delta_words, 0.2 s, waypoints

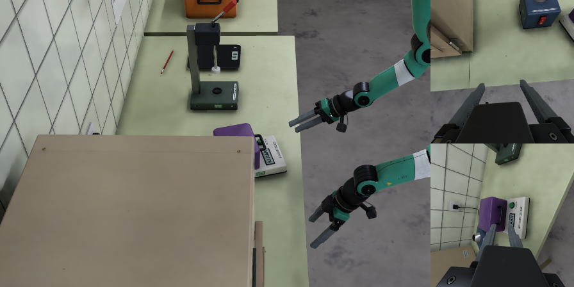R 202 1281 1416, -82 57 8, 58 81 13, 27. L 214 1308 1007, -48 88 3, 7 0 100, 80. Base. Camera 1442, -3 69 72, 100 5 0

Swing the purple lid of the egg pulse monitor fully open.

R right 1 tipaway 0 L right 1 tipaway 0 B541497500
